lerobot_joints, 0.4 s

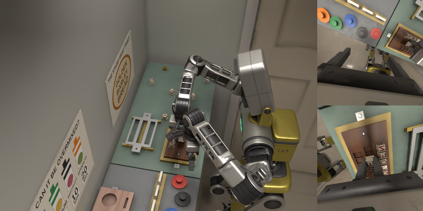R joints 107 16 -91 101 107 -91 2, 371 0 71, 0 0 -100, 99 -11 0, 19. L joints 155 50 -117 106 -45 104 -124, 325 229 242, 0 0 -100, 7 -100 0, 110. Torso joints 368. Base. Camera 345 1084 1382, 8 -70 -71, -99 -10 -2
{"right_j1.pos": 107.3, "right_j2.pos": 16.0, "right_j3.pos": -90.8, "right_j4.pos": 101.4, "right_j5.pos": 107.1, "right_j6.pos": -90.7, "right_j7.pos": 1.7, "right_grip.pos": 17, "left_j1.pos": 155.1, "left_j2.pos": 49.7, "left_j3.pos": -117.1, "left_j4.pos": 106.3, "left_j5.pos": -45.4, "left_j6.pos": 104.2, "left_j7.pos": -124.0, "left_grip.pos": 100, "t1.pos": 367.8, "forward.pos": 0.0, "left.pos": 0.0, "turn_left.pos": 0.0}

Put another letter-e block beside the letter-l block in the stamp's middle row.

{"right_j1.pos": 105.0, "right_j2.pos": 16.1, "right_j3.pos": -92.4, "right_j4.pos": 102.6, "right_j5.pos": 104.5, "right_j6.pos": -88.7, "right_j7.pos": 2.9, "right_grip.pos": 0, "left_j1.pos": 155.1, "left_j2.pos": 49.8, "left_j3.pos": -117.1, "left_j4.pos": 106.3, "left_j5.pos": -45.4, "left_j6.pos": 104.2, "left_j7.pos": -124.0, "left_grip.pos": 100, "t1.pos": 367.8, "forward.pos": 0.0, "left.pos": 0.0, "turn_left.pos": 0.0}
